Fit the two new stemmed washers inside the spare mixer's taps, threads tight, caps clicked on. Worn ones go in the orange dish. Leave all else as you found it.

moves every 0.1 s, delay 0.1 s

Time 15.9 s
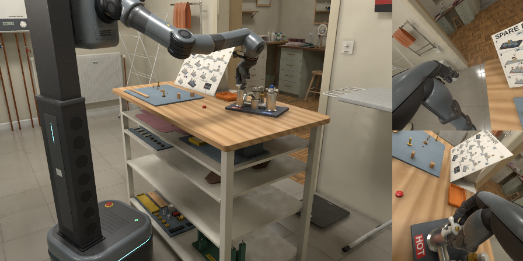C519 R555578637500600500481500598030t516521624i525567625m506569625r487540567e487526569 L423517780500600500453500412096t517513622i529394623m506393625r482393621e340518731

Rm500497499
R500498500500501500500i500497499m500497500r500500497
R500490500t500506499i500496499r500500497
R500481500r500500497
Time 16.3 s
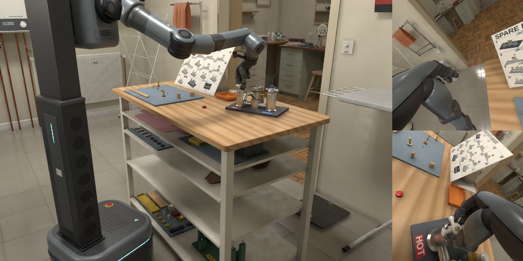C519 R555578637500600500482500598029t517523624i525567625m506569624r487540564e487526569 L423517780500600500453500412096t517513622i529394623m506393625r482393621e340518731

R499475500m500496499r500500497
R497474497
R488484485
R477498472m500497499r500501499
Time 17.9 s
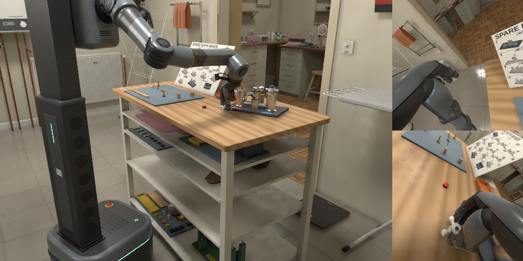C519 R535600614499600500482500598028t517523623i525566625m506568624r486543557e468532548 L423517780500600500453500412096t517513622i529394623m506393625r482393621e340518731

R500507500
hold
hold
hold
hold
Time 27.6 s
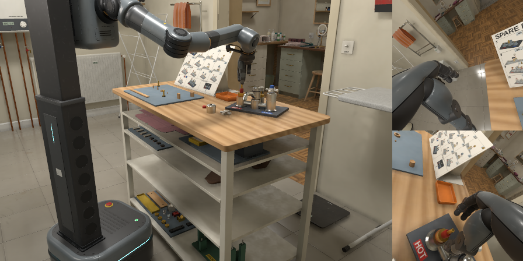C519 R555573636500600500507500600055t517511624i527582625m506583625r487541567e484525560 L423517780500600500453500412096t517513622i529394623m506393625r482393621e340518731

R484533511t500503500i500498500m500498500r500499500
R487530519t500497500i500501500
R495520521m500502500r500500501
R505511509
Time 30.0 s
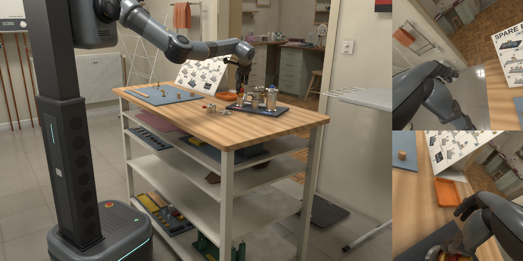C519 R554587650500600500511500599050t515513623i527580625m506580624r487540567e485532572 L423517779501600499452500412096t517513622i529394623m506393625r482393621e340518731

Rt496499499
R496498498t502497501
R499500499500499500500t505497501
R501501500t510497502
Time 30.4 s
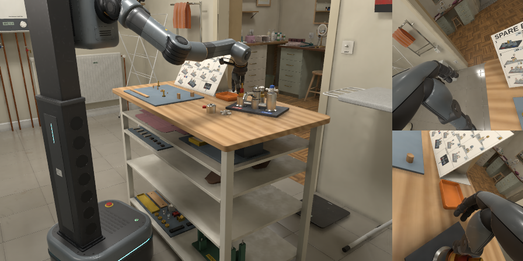C519 R549587649500600500509500600047t504517622i527580625m506580624r487540567e483532567 L423517780500600499452500412096t517513622i529394623m506393625r482393621e340518731

Rt510498501
R501500500t508499501
R501500500
hold
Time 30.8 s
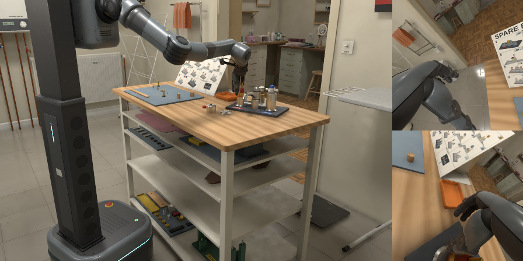C519 R550588649500600500508500600050t515514623i527580625m506580624r487540567e483531567 L423517780500600499453500412096t517513622i529394623m506393625r482393621e340518731

hold
hold
R500500484
R501499469500501500500
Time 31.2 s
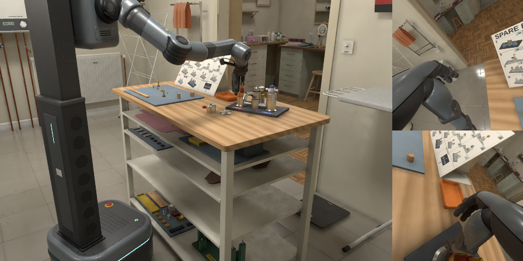C519 R550588649500600500508500600050t517514624i527580625m506580624r487540567e483531568 L423517780500600499453500412096t517513622i529394623m506393625r482393621e340518731

R510499469500507500500 L499499499
R519499477500514500500
R516499488500517500500
R506500497500517500500
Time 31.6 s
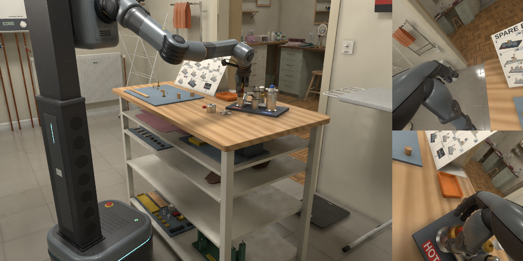C519 R554587637500600500519500598050t517514624i527580625m506580624r487540567e481530561 L423517779500600500453500412096t517513622i529394623m506393625r482393621e340518731

R500500501499517499500
R499499500499517499500
R499499500500517500500
R500500500501515500500
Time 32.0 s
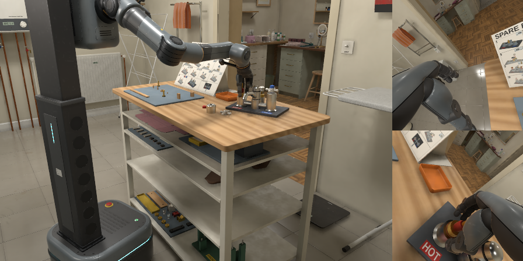C519 R556587636500600499544501590050t517514624i527580625m506580624r487540567e478531558 L423517780500600499453500412096t517513622i529394623m506393625r482393621e340518731

R500501501500510499500
hold
R500500500500500500500
hold
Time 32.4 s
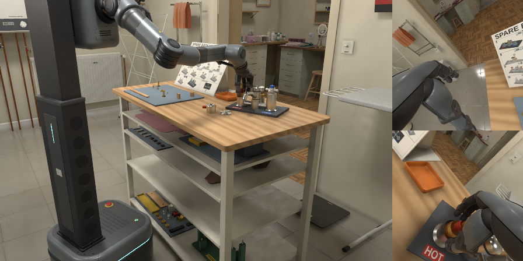C519 R556587637500600500557500582050t517514624i527580625m506580624r487540567e476533557 L423517780500600499453500412096t517513622i529394623m506393625r482393621e340518731

hold
hold
hold
R499500499
hold
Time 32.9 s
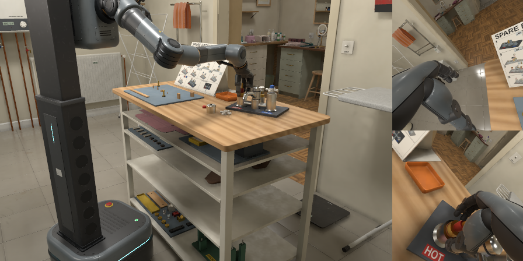C519 R556587637500600500556500583050t517514624i527580625m506580624r487540567e476533557 L423517780500600499453500412096t517513622i529394623m506393625r482393621e340518731

hold
R499499500
hold
R500500500
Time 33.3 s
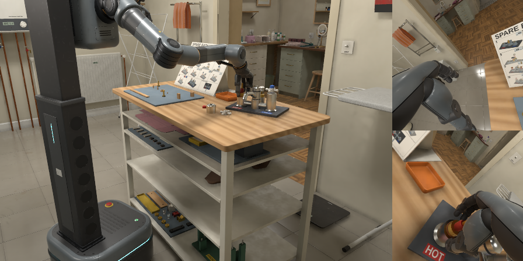C519 R555587636500600500556500583050t517514624i527580625m506580624r487540567e476533557 L423517780500600499453500412096t517513622i529394623m506393625r482393621e340518731

Rt500505500i500495500m500495500
hold
Rt500505500i500495500m500495500
Rt500504500i500495500m500495500
Rt500504500i500495500m500496500
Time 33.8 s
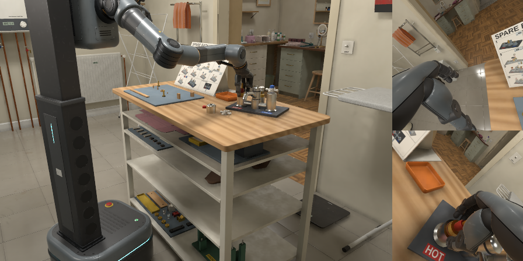C519 R555587636500600500556500583040t517518624i526575625m506575624r487540567e476533557 L423517780500600499453500412096t517513622i529394623m506393625r482393621e340518731

Rt500504500i500495500m500496500
Rt500504500i500495500m500496500
Rt500504500i500495500m500496500
Rt500505500i499495500m500496500
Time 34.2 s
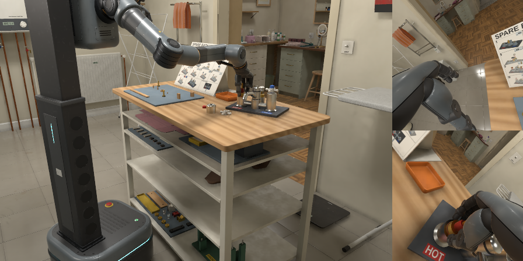C519 R555587636500600500556500583029t517523624i525568625m506569624r487540567e476533557 L423517780500600499453500412096t517513622i529394623m506393625r482393621e340518731

Rt500505500i499495500m500496500
Rt500500499i500499500m500496501
Rt500502499i500498499m500500501
Rt502519495i499490497m500493497r500500498
Rt504534488i499482494m500486493r500500497
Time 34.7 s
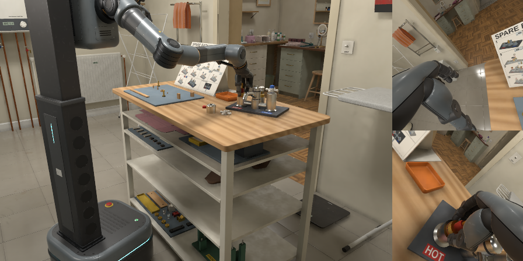C519 R556587636500600500556500583025t517524623i525566625m506566625r487540567e476533557 L423517780500600499453500412096t517513622i529394623m506393625r482393621e340518731

Rt504534488m500485493r500500497
Rm500484493r500500497
Rr500500497
Rm500484492r500500497
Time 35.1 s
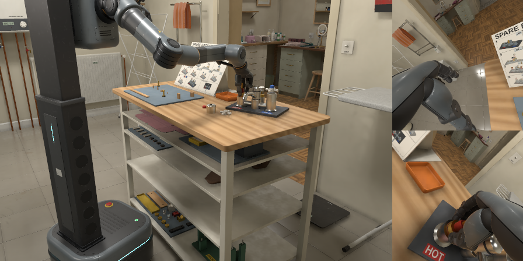C519 R555587636500600500556500583022t516527623i525565625m506566625r487540563e475533557 L423517780500600499453500412096t517513622i529394623m506393625r482393621e340518731

Rr500500497
hold
Rr500501497
R500500500500496500500
R500500500500488500500
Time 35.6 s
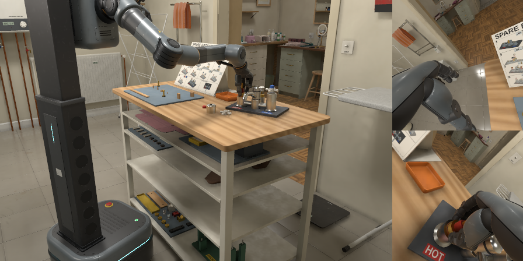C519 R555587636500600500556500583022t516527623i525565625m506566625r487541559e475533557 L423517780500600499453500412096t517513622i529394623m506393625r482393621e340518731

R500500500500483500500t505534486i498482493m500483491r500501499
R499500500500481501500t504538483i498479492m500481490
R498499500500481501500t503541480i498476491m500479489r500501499
R498500500500480501500t502542479i498475490r500501499
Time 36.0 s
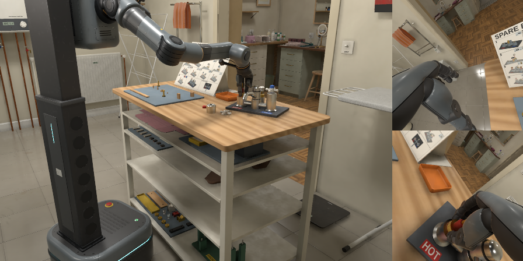C519 R556587636500600500537499593022t520528623i525566625m506565624r487542557e479530558 L423517780500600499452500412096t517513622i529394623m506393625r482393621e340518731

R498499501500480501500
R498499501499481501500i498474490
R498500501499481500500
R498500500500480500500
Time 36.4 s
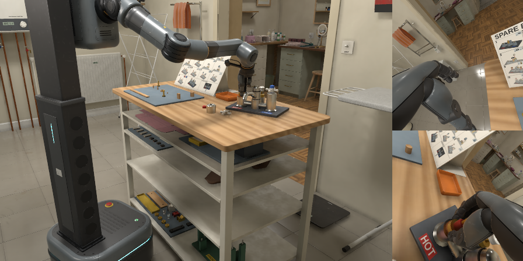C519 R556587636500600500510500600021t518528623i525566625m506565624r486543556e483528563 L423517780500600500452500412096t517513622i529394623m506393625r482393621e340518731

R498499500500485501500
R498499500499493501500
hold
hold
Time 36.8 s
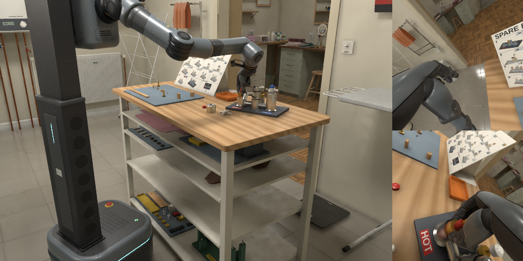C519 R556587636501600501489499599021t517528623i525565625m506565624r486543556e486527567 L423517780500600499453500412096t517513622i529394623m506393625r482393621e340518731

hold
R499500501499503501500t502523492i499487496m500489495
R499500501500505501500t501500500i500499500m500499500
R499500500500506500500t500499500i500501500m500501500
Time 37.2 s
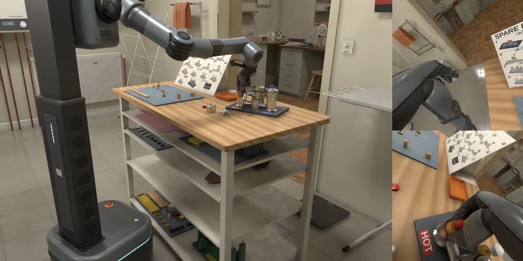C519 R556587636500600500491500600022t516527623i525565625m506565624r486543556e486527567 L423517780500600499453500412096t517513622i529394623m506393625r482393621e340518731

R499500500499506500500t501499500i500502500m500502500
R500500500499505500500t501500500i500502500m500503500
R500500500500505500500t501499500i500503500m500503500
R500500500500507500500t501494500i501507500m500507500r500499504
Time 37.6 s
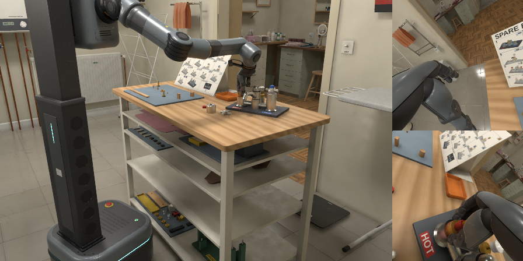C519 R556587636500600500499500600027t516524624i525568625m506567624r486543556e485528565 L423517780500600499453500412096t517513622i529394623m506393625r482393621e340518731

R500500500500509500500i501505500m500505500r500497506
R500499500500513499500t501496500r500497507
R500500500500516499500t501500500r500499505
R500500500500518500500t500501500r500500504
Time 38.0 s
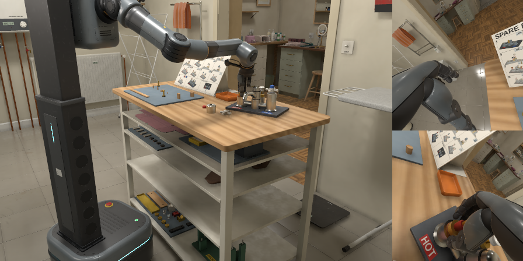C519 R556587636500600500516500599038t517519624i526573625m506573624r487540563e482529562 L423517780500600499453500412096t517513622i529394623m506393625r482393621e340518731

R500500500500519500500
R500500500500518499500r500500502
R499500500500517499500
R499500500500516500500
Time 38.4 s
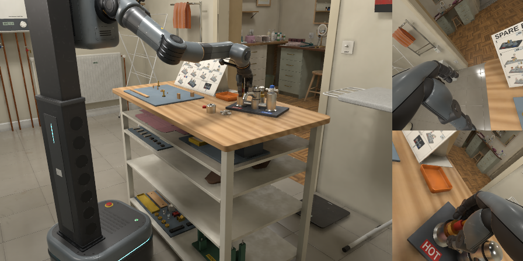C519 R556587636500600500542500591037t517520624i526573625m506573624r487540566e479530558 L423517780500600499453500412096t517513622i529394623m506393625r482393621e340518731

R500500500500514500500
R500500500500508500500
hold
hold
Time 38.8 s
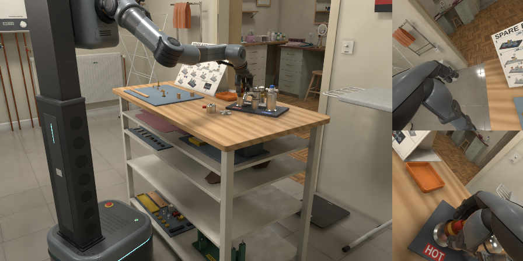C519 R556587636500600500556500583037t517520624i526573625m506573624r487540567e476532556 L423517780500600499453500412096t517513622i529394623m506393625r482393621e340518731

hold
Rt500505500i499494500m500495500
R500500500
Rt500505500i499493500m500495500
Rt500504500i499493499m500495500
Rt500501500i500498499m500495500
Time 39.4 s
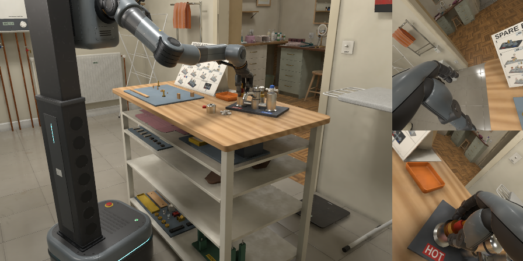C519 R556587636500600500556500583027t517524624i525567625m506568624r487540567e476532556 L423517780500600499453500412096t517513622i529394623m506393625r482393621e340518731

Rt500499500m500495500
Rt500502500i500498500m500499500
Rt502519495i499489498m500493497r500500499
Rt503532489i499483495m500487494r500500497
Rt504533487i499482493m500486493
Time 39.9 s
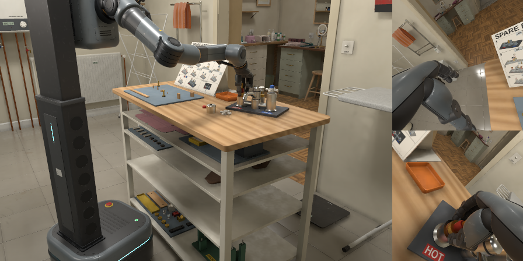C519 R556587636500600500556500583022t517526624i525565625m506564625r487540566e476532556 L423517780500600499453500412096t517513622i529394623m506393625r482393621e340518731

Rt504533487i498481493m500484492r500500497
Rt505534486m500483492r500500497
Ri498480493r500500497
Rt506535486m500482492r500500497
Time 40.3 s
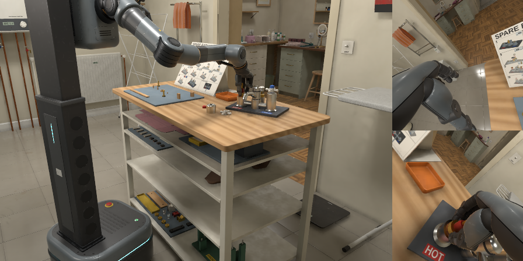C519 R556587636500600501556500583021t516527623i525565625m506564625r487540562e476532556 L423517780500600499453500412096t517513622i529394623m506393625r482393621e340518731

Rt506536485r500500497
R500500500499496500500t506537484i498479492m500481491
R500500500499489500500i498478492r500501498
R500500500500483501500t506539483
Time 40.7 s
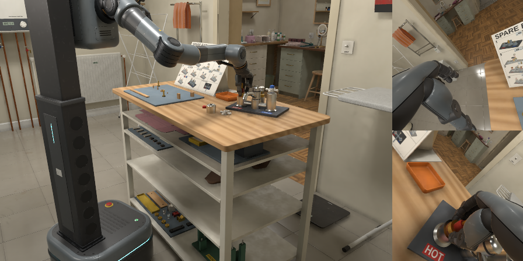C519 R556587636500600500554500584021t516527623i525565625m506564625r487540559e476532556 L423517780500600499453500412096t517513622i529394623m506393625r482393621e340518731

R499500500500481501500t506539482i498477491m500480490r500501499
R499500500500481501500t506540482r500501499
R499500500500481501500t507541481r500501499
R499500500500481500500t507541480i498476490m500479489r500501499
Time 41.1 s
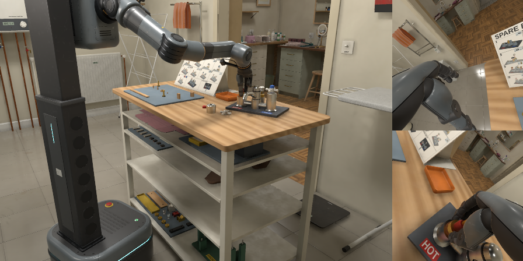C519 R556587636500600500527499596021t516527623i525565625m506564625r487542557e481528560 L423517780500600499453500412096t517513622i529394623m506393625r482393621e340518731

R499500500499481500500t507542480
R499500500499482501500t507543479i498475490m500478489
R499500499500481501500
R499500500500485501500
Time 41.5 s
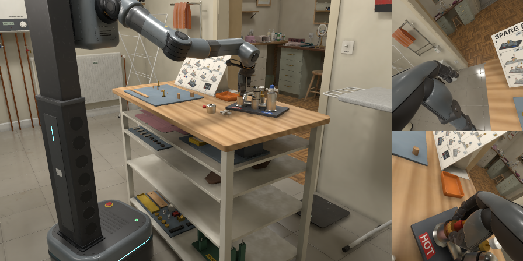C519 R556587636501600500502500600021t516527623i525565625m506564625r486543556e484527564 L423517780500600499453500412096t517513622i529394623m506393625r482393621e340518731

R499500500499493501500
hold
hold
R499499500500500500500
hold
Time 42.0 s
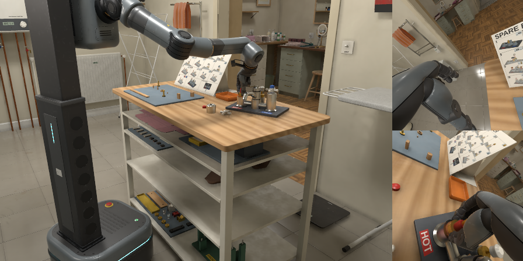C519 R556587636500600501488499599020t516527623i525565625m506564625r486543556e486527568 L423517780500600499453500412096t517513622i529394623m506393625r482393621e340518731

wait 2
R499500500499501500500t504528490i499484495m500486494
R499500499499502500500t501505499i500497499m500497499
R499500499499502500500t500499500i500501500m500501500
R499500499499502500500t500499500i500501500m500502500
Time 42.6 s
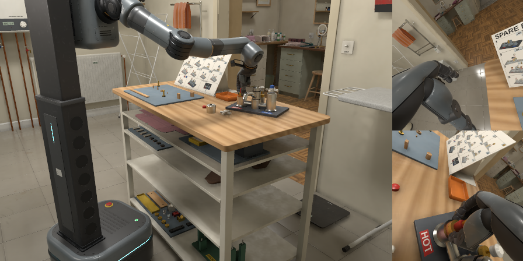C519 R556587636500600501490499599023t516526624i525566625m506565625r486543556e486527567 L423517780500600499453500412096t517513622i529394623m506393625r482393621e340518731

R500500499499502500500t501499500i500502500m500502500
R500500499500503500500t501498500i500502500m500503500
R500500500500505500500t501494500i501507500m500507500r500499503
R499500501500506500500t501489500i501511500m500512500r500498506
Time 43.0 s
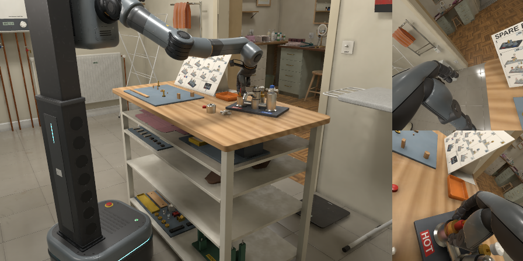C519 R555587636500600500494500600028t516524624i525569625m506568625r486542556e486527566 L423517780500600499453500412096t517513622i529394623m506393625r482393621e340518731

R492500504500506500500t500490500i501511500m500511500r500498507
R485501509500506500500r500499506
R485501518500507499500i500502499r500500504
R490500523500506499500r500500503
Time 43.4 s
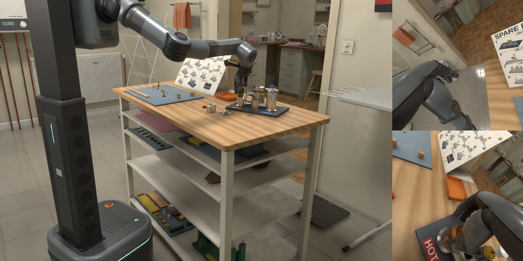C519 R551588639500600500503500600050t516513624i527580625m506580625r487540564e483528563 L423517780500600499453500412096t517513622i529394623m506393625r482393621e340518731

R502500511500503500500
R513500496
R519500491
R522500494t498500500
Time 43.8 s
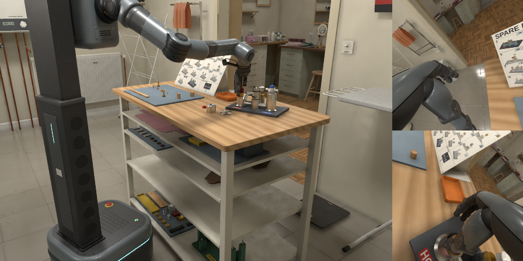C519 R553588642499600500507500600050t520513624i527580624m506580625r487540567e483529564 L423517780500600499453500412096t517513622i529394623m506393625r482393621e340518731

R523500505t495502500
R518500517t495505499
R505500528t496508499
R491500533t499510500 L499501503500499500500
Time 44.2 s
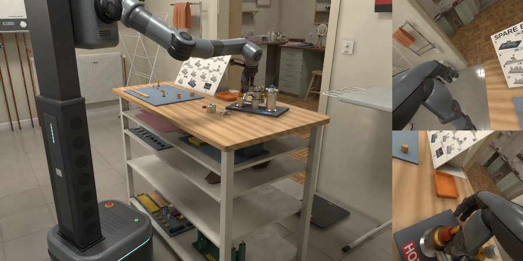C519 R561588644500600500508500600056t514508623i527580624m506580625r487540567e487528572 L424517779500600500452500412096t517513622i529394623m506393625r482393621e340518731

R475499518
R467498496t504505500
R483498475t502499500 L499498497
R504500469t502497500
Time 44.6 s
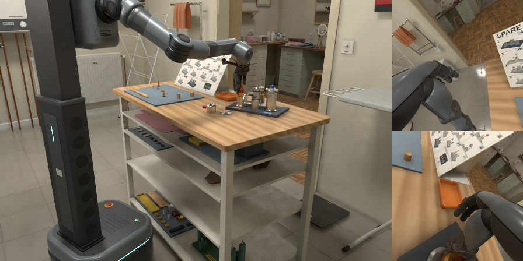C519 R551587649500600500507500600046t516517623i527580624m506580625r487540567e485530569 L422517781500600499453500411096t517513622i529394623m506393625r482393621e340518731

R517501478
R524502489t497494500 L503502501
R525502502t492493500
R521501516t489499500
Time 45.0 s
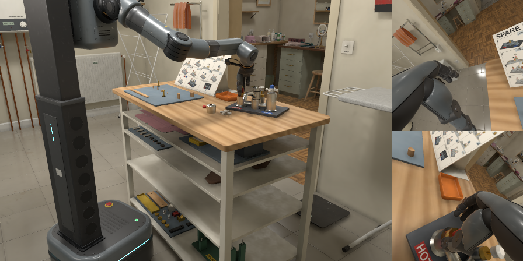C519 R557587641500600499508501600054t523509624i527580624m506580625r487540567e485529567 L422517780501600500453500412096t517513622i529394623m506393625r482393621e340518731

R507501529t492505500
R492500532t496508500
R475499518t501510500 L496500502
R465498501t505508501e487502471
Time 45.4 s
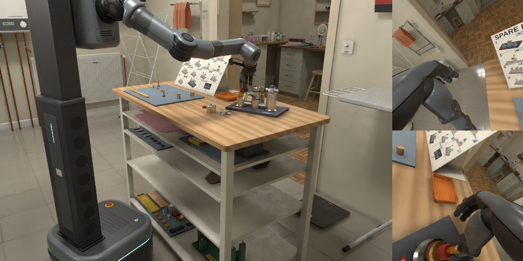C519 R556588651500600500507500600050t511513623i527580624m506580625r487540567e487530573 L424518780500600500453500412096t517513622i529394623m506393625r482393621e340518731

R475499492t505503501
R492500494t504500500
Rt502498500 L503500499
Rt501498500
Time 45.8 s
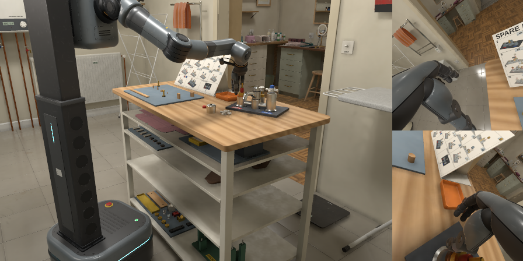C519 R550588649500600500507500600048t516515624i527580624m506580625r487540567e484530567 L422517779501600500453500412096t517513622i529394623m506393625r482393621e340518731

R500500502
hold
R498498499
R498498500
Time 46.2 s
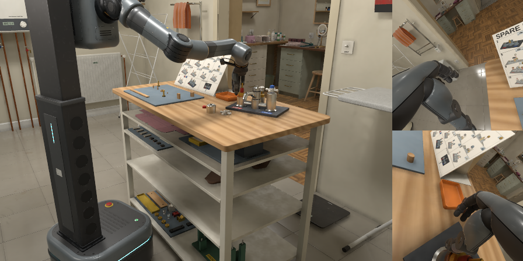C519 R550588649500600500507500600050t516514624i527580624m506580625r487540567e484530567 L423517780500600500453500412096t517513622i529394623m506393625r482393621e340518731

hold
hold
R500500500
hold
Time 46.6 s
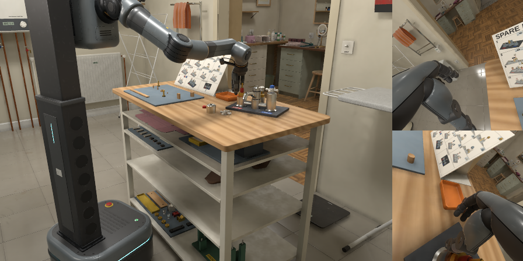C519 R550587649500600500507500600050t516514624i527580624m506580625r487540567e484530567 L423517780500600500453500412096t517513622i529394623m506393625r482393621e340518731

R502499494
R508499481
R514499474
R518500481
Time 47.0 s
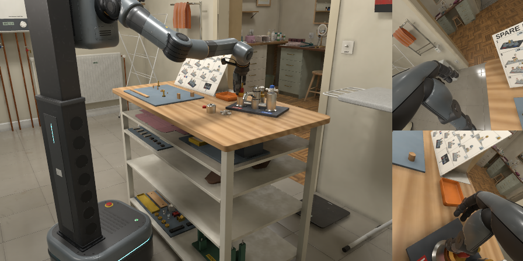C519 R552587645500600500507500600048t519516624i527580624m506580625r487540567e484529565 L423517780500600500453500412096t517513622i529394623m506393625r482393621e340518731

R522500493t496496500
R523500508t492498499
R516501521t492503499
R502501532t494508499
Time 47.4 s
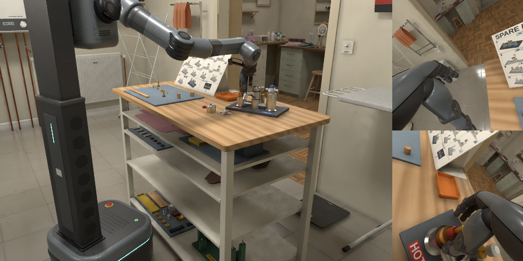C519 R560587643500600500508500600059t515505623i527580624m506580625r487540567e487528572 L424517779500600500453500412096t517513622i529394623m506393625r482393621e340518731

R486499531t498511500 L498501503
R470498513t504511500
R468499490t505506501
R489498473t504500501 L499498497
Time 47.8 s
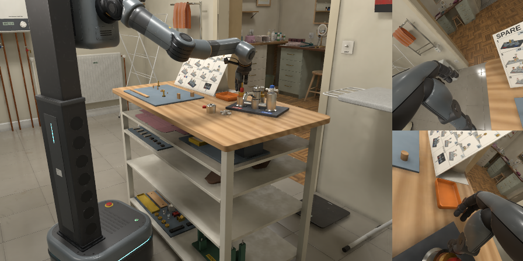C519 R552587651500600499507501600048t514516623i527580624m506580625r487540567e486529572 L423518781500600499453500412096t517513622i529394623m506393625r482393621e340518731

R510500470t502498501
R520502481t501497500
R523502494t497495500 L503502501
R523500509t492497499
